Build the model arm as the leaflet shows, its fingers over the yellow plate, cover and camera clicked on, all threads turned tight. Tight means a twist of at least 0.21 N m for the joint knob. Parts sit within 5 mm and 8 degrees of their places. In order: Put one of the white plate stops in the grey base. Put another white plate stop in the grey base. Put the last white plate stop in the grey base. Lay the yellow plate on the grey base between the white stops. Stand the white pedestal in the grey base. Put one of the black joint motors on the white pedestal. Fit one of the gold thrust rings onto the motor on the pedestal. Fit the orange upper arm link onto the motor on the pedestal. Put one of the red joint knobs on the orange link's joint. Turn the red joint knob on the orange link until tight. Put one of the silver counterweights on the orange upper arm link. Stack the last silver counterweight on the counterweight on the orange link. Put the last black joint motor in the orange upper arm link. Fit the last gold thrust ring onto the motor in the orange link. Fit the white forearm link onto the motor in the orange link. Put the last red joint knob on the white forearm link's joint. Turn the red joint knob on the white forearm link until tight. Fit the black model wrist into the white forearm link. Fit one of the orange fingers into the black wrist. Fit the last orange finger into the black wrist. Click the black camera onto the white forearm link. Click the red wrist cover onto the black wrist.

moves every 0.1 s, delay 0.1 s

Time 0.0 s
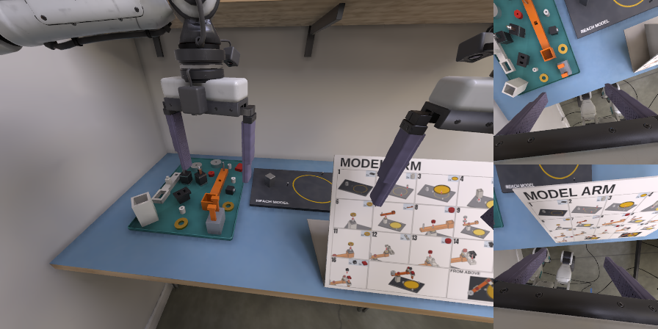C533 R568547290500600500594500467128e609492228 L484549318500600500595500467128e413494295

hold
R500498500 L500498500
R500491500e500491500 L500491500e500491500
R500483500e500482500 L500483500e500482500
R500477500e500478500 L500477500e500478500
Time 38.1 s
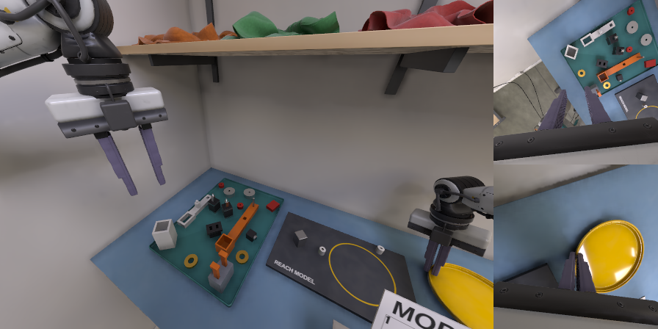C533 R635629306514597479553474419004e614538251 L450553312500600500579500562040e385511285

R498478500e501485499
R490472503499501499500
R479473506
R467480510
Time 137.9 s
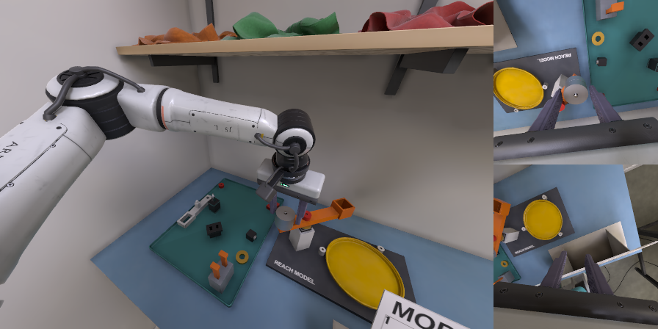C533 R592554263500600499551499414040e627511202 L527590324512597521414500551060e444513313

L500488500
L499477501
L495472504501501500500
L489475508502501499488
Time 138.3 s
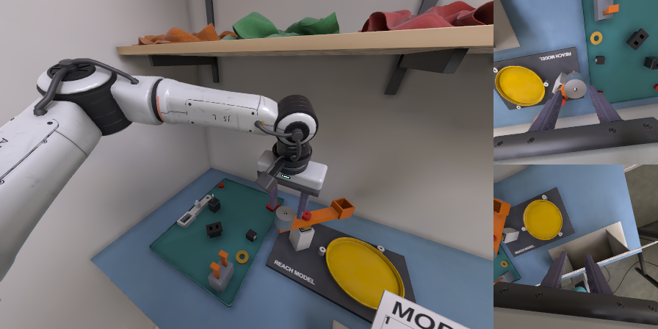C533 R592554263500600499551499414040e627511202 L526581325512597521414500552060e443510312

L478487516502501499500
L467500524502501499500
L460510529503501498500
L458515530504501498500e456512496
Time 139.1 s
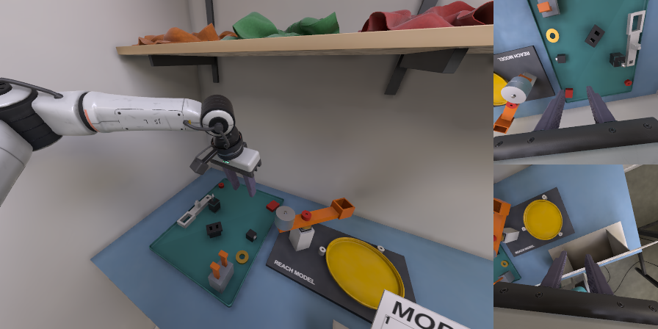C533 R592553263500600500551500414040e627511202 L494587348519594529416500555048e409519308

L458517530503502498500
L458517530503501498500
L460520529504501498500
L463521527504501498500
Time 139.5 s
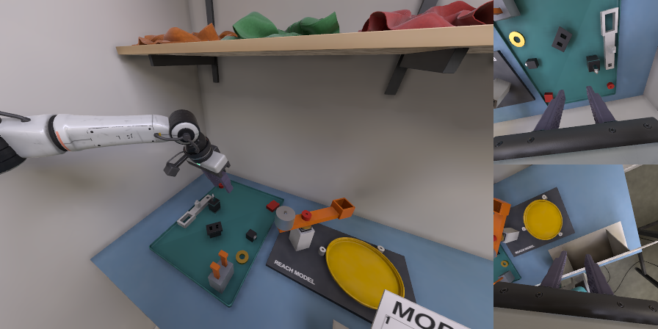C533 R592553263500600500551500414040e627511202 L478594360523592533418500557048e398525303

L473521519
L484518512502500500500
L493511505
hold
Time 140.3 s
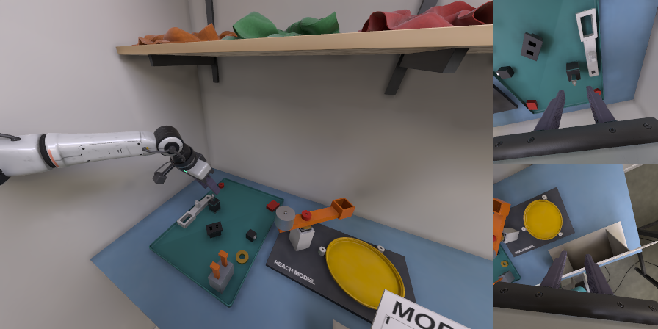C533 R592553263500600499551499414040e627511202 L468603368525590536418499558048e391532299

L501519500e502502502
L500520500500499499500
L500520500500499500500
L500521500
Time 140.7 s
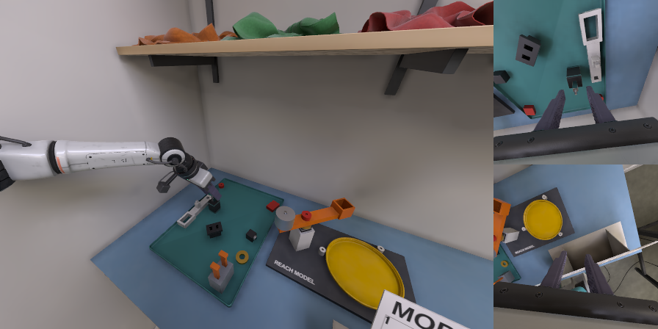C533 R592554263500600500551499414040e627511202 L468612368525590536417500556048e392533300

L501518501
L500514500
L499508500
hold
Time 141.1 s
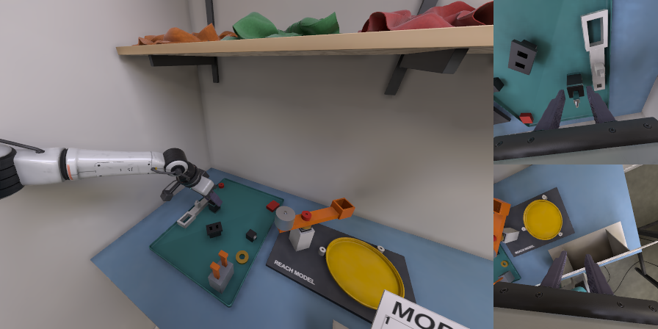C533 R592554263500600499551499414040e627511202 L468619368525590536417500556048e393536301

hold
L501499500500500500460
L501499500500500500460
L500500500500500500460
L500500500500500500462
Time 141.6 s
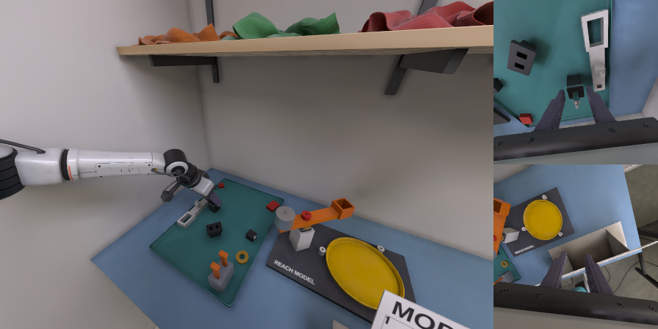C533 R592554263500600499551499414040e627511202 L468619368525590536417500556038e393536301

hold
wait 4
L500491500
L502482499
L513476497501502500500
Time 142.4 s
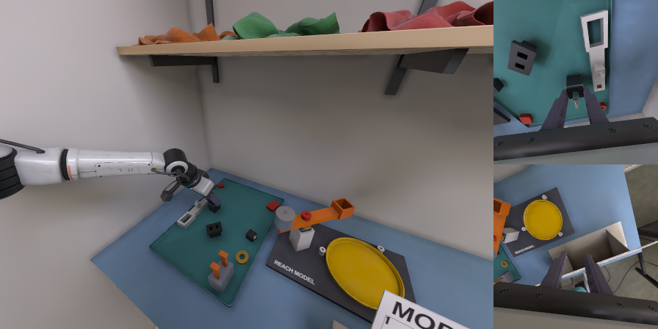C533 R592554263500600499551499414040e627511202 L468617368525590536417500556035e393535301

L525476493501505500500
L537477490500507500500e515489510
L544479487500509500500e521488513
L547479487500509499500e525488514
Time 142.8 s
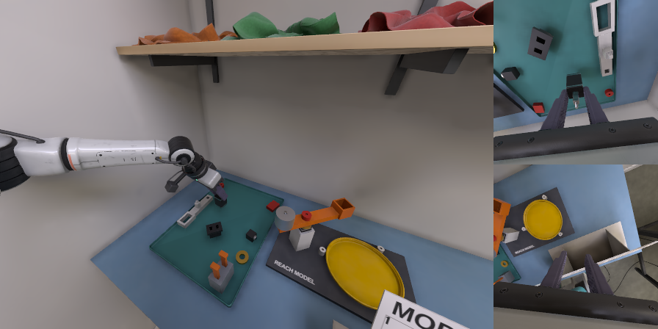C533 R592554263500600499551499414040e627511202 L478608365527590534421500561035e397532304

L546479487500509499500e526489513
L546479487500509500500e529490513
L547480486500509500500e531489512
L547479486501509499500
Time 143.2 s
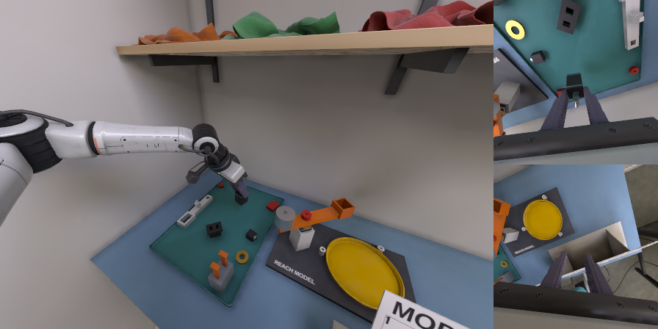C533 R592553263500600499551499414040e627511202 L502598358532590529432500573035e413526311

L546479487501509499500
L546479487500509499500
L547479486500509500500
L547480486501509500500
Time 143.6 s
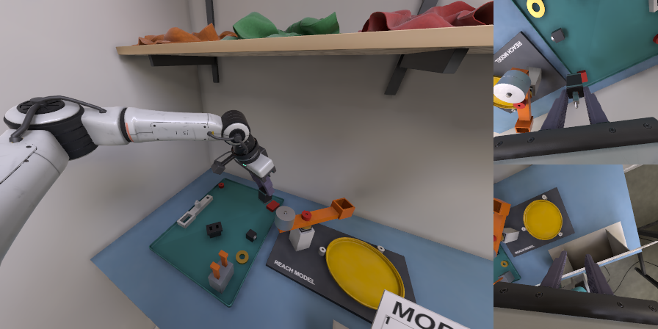C533 R592554263500600499551499414040e627511202 L520590353536590525441500581035e424523314

L546479486501509499500
L546479486500509499500e539491500
L546480487500509500500
L547480487501509499500
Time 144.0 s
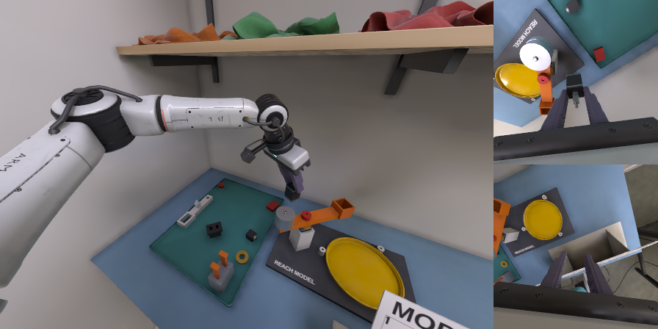C533 R592554263500600499551499414040e627511202 L541582346539590520453500588035e442520315

L546480486501509499500
L545482486500508499500
L543486487500508500500
L537496490501507500500
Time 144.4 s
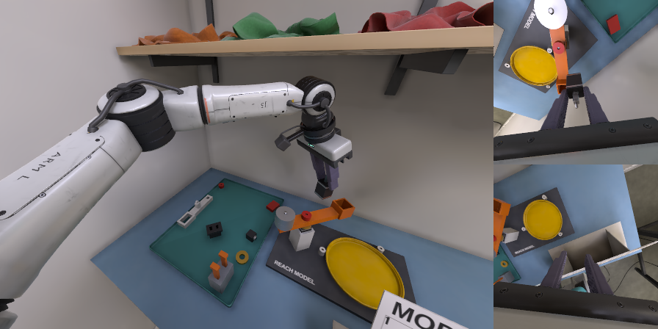C533 R592554263500600499551499414040e627511202 L561573340541590514466501594035e461519312

L529506492501506499500
L517514495501504499500
L508516498500502499500
L502511500500501499500
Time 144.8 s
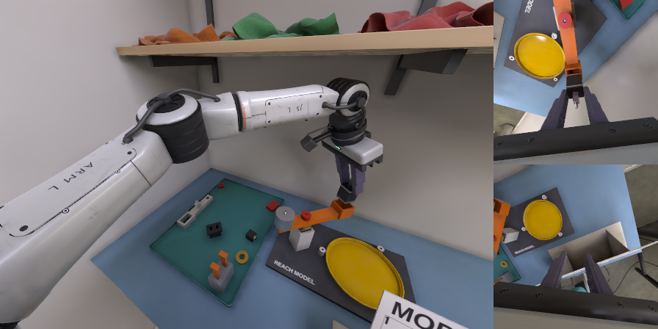C533 R592554263500600499551499414040e627511202 L574575336542590511475500597035e474522308

L500503500
hold
hold
L499500500500500501500
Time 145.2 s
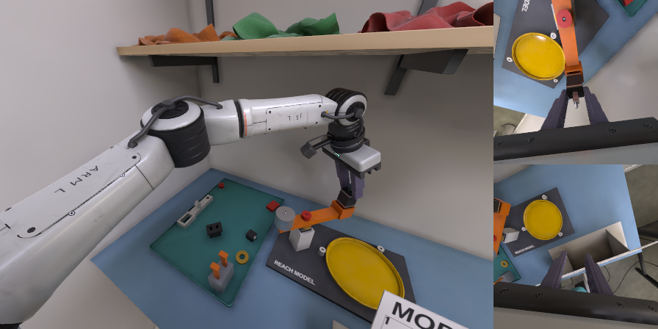C533 R592554263500600499551499414040e627511202 L575579336543590511476500597035e474523308

L499500501
L500501501
L500503500
L500505500
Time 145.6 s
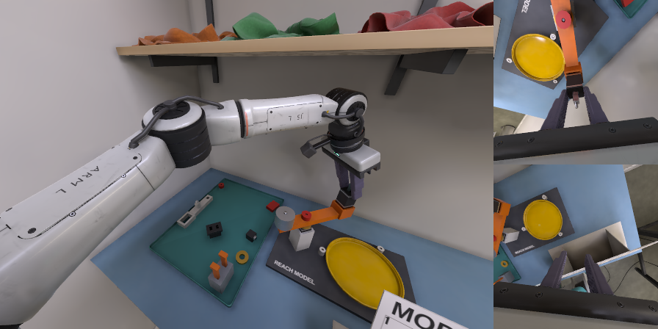C533 R592554263500600499551499414040e627511202 L575579336542590511476500597035e474524308

L500505500
L500503500
hold
hold
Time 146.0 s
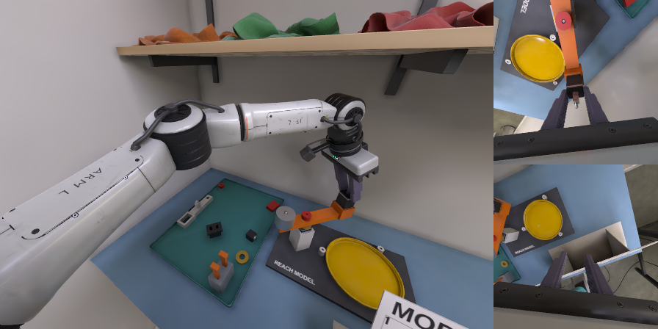C533 R592554263500600499551499414040e627511202 L575581336542590511476500597035e474525308

L500507500500499500500
L500515501
L500517502500499500500
L499515502500498500500
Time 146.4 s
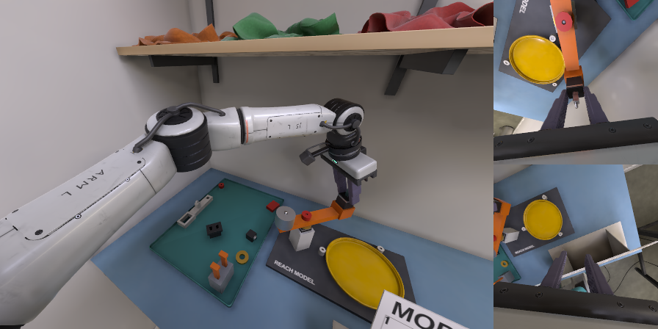C533 R592554263500600499551499414040e627511202 L575585336542590511475500597035e474526309

L499508501
hold
L500500500
hold
L500501500500500500510
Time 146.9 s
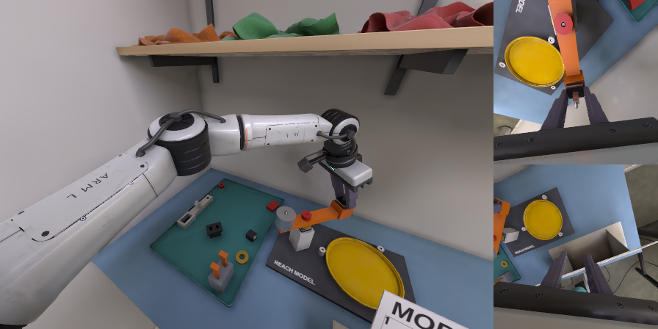C533 R592554263500600499551499414040e627511202 L575589337542590511474500596035e474528309

L500501500500500500507
hold
hold
hold
hold
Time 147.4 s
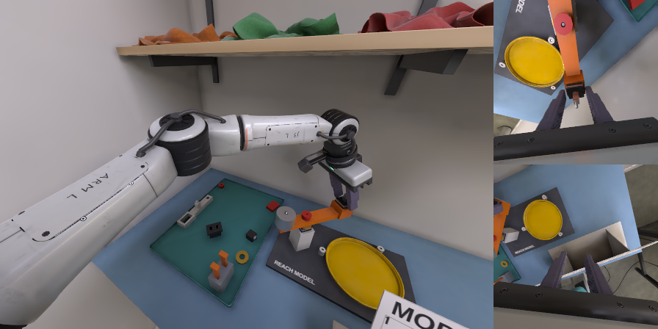C533 R592554263500600499551499414040e627511202 L575589337542590511474500596042e474528309

L500498500
L500488500
L500477500
L500468500
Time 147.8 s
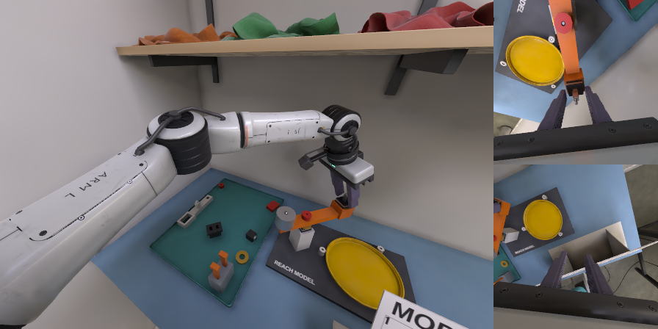C533 R592554263500600499551499414040e627511202 L575584337542590512473500596042e474526309

L499464500
L496467502500502500500
L490476505500505501512
L478490513500507501500
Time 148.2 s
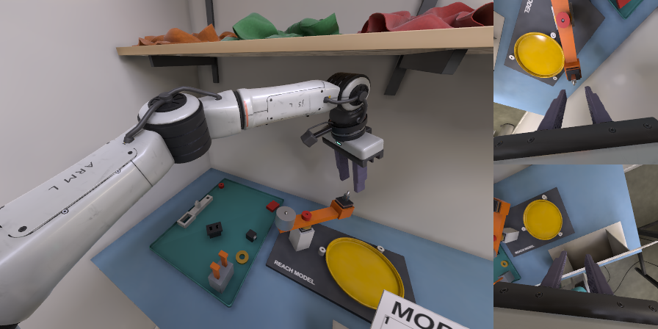C533 R592554263500600500551499414040e627511202 L573570338542590510477500597042e474520307

L468503518500509501500
L461514521499511501500
L459521520499512501500
L458524518500513502500
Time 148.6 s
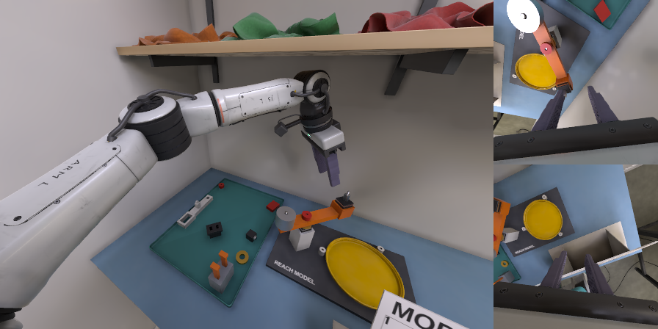C533 R592554263500600500551500414040e627511202 L559573346542591504491500600054e465522312

L457525514500513502500
L457526509499512502500
L456527504499512502500
L457527497500512502500e464510503
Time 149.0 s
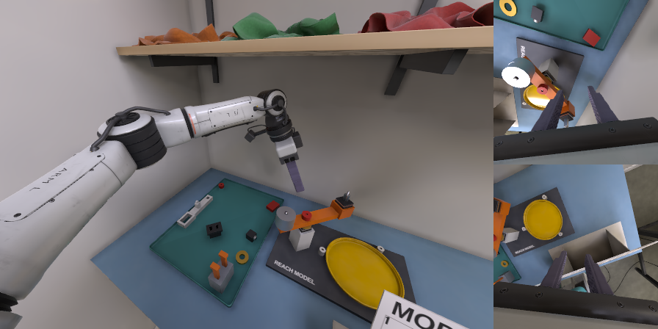C533 R592554263500600500551500414040e627511202 L540585351540592496510500599054e450530316

L458528490500512502500
L460527482500512502500
L462527476500512501500
L465526471500512501500
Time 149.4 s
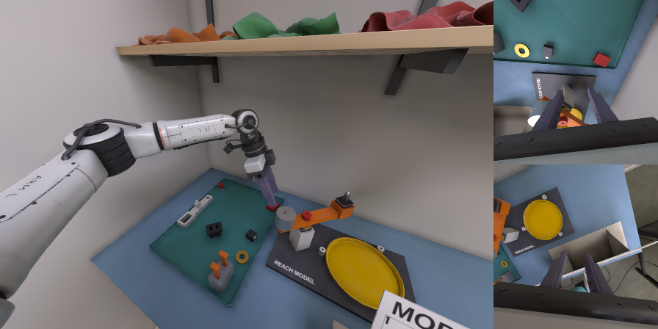C533 R592554263500600499551500414040e627511202 L519598344536593489531499595054e428537316

L467526466500513502500
L471524463500513502500
L473523461500512502500
L475525461500512502500
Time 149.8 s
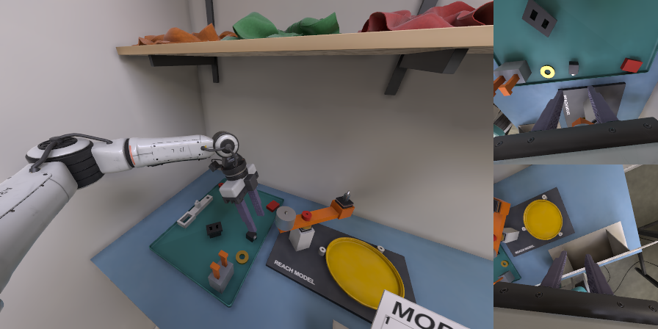C533 R592554263500600499551500414040e627511202 L507608330532593484546499589054e417540314

L477526464499512502500
L484524475499509501500
L491520487500505501500
L496511494
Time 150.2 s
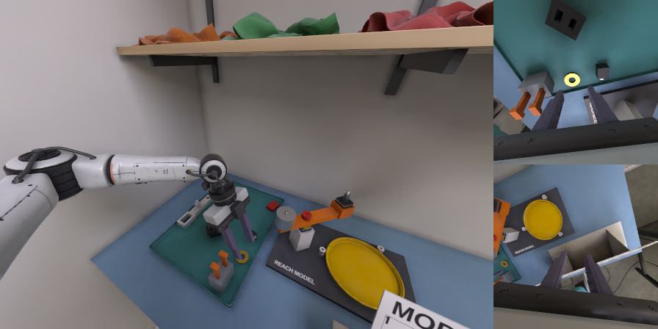C533 R592554263500600499551499414040e627511202 L498620316527594480560500580054e408546310

L499503498
hold
hold
L501508501e502500501
L502516501e502503501
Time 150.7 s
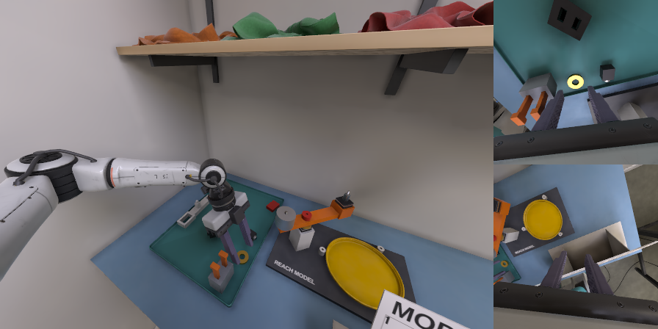C533 R592554263500600499551499414040e627511202 L498621316527594480560500580054e408546310

L501518501500501499500
L500516500
L500509500500500500500
hold
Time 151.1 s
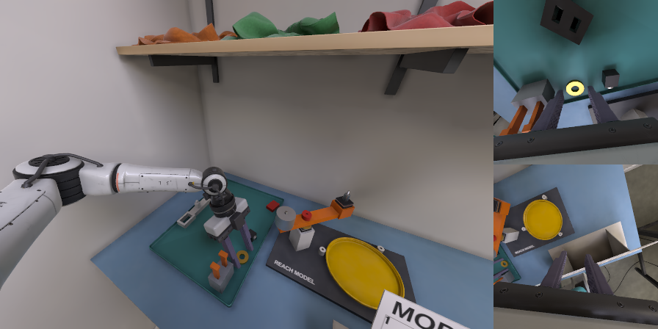C533 R592554263500600499551499414040e627511202 L498628316528594479561500579054e409548310

hold
L500500500500500500460
L500500500500500500460
L500500500500500500460
hold
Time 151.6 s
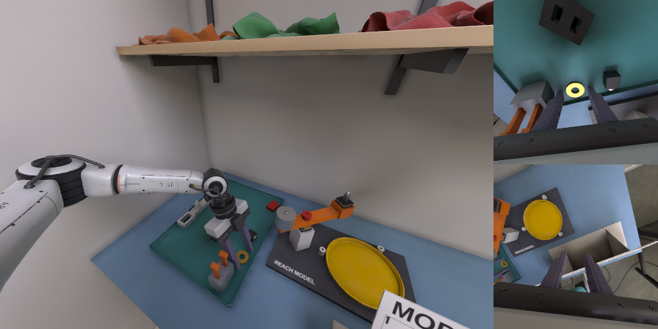C533 R592554263500600499551499414040e627511202 L498629316527594479561500580050e409549310

L500500500500500500460
hold
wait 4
L500488500
L501475500500498500500
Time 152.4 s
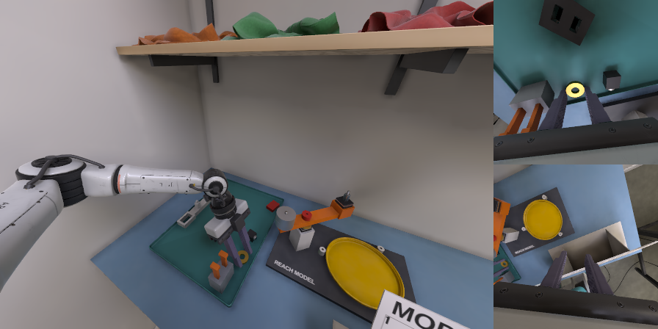C533 R592554263500600499551499414040e627511202 L498629316527594479561500580039e409549310

L502461501500492500500
L504452502500487500500
L507451503500486500500
L511453504499486500500e503476501
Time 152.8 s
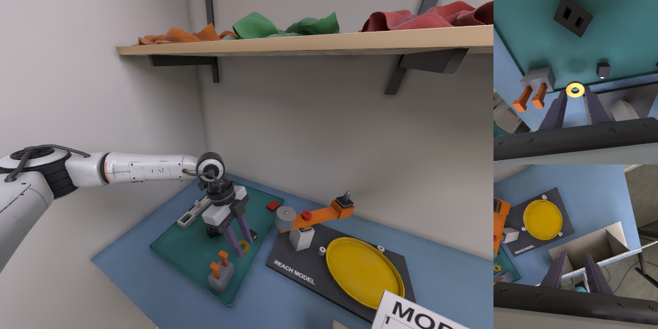C533 R592554263500600499551499414040e627511202 L499613317530594483551499586039e407542310

L514457505499486500500
L517460505500487500500
L520464505500487500500
L523468507500488500500
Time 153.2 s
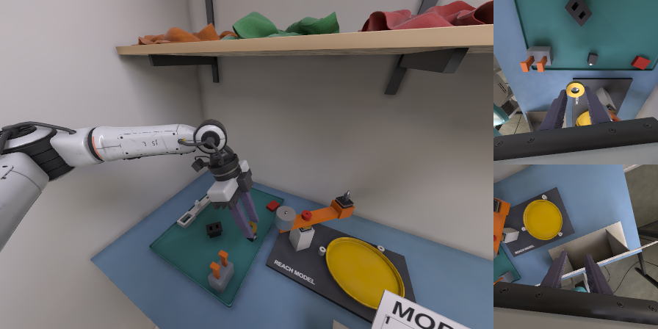C533 R592553263500600499551499414040e627511202 L506591319533594490529500596039e412531311

L529471508500488500500
L534473510500486500500
L538477511501486500500
L541481511501486499500
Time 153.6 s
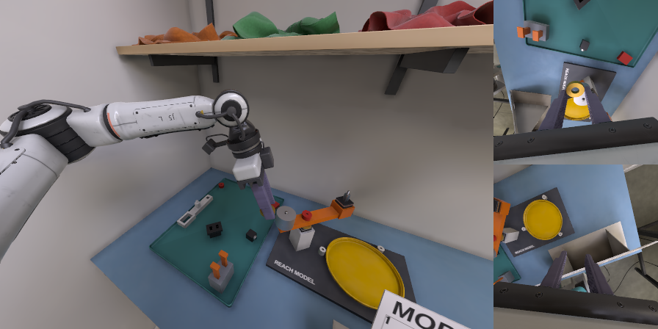C533 R592553263500600499551499414040e627511202 L518580322533594495512501599039e421525314

L543487512501486499500
L545491513500486499500
L548493513500485499500e548488497
L550495514501484500500
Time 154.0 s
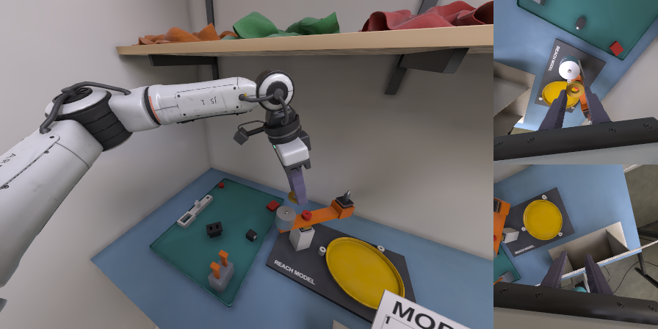C533 R592553263500600499551499414040e627511202 L540573328534594503487501599039e446518314

L551495514502484500500
L551496515501484499500
L551498515501484499500
L547502514501485499500
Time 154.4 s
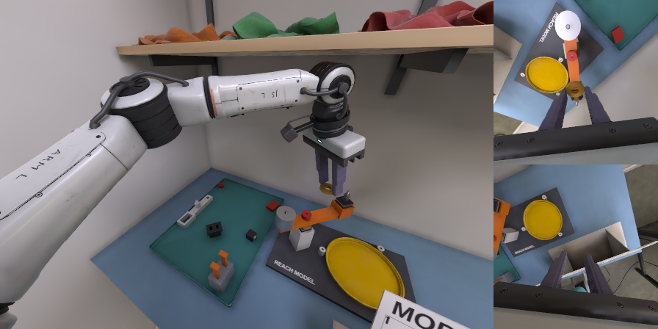C533 R592554263500600499551499414040e627511202 L559571333531594510466501594039e465516310

L534507510502489499500
L520511507502493499500
L509508504
hold
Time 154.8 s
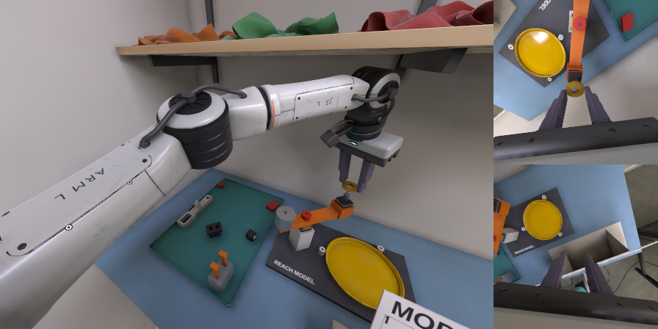C533 R592554263500600499551499414040e627511202 L575574337529594517450500587039e485520301

hold
hold
L499504501
L499508501
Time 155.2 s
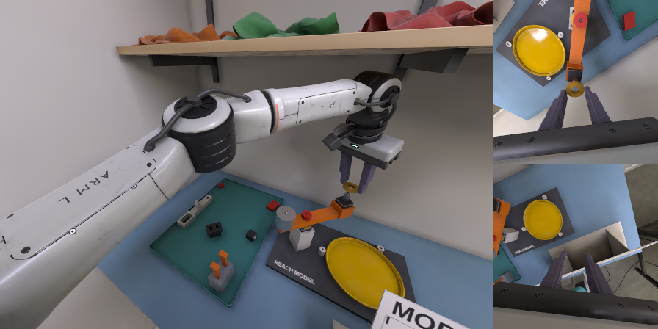C533 R592554263500600499551499414040e627511202 L576574337530594517450500586039e485520300

L499509501
L500509500
L500507500
L500505500
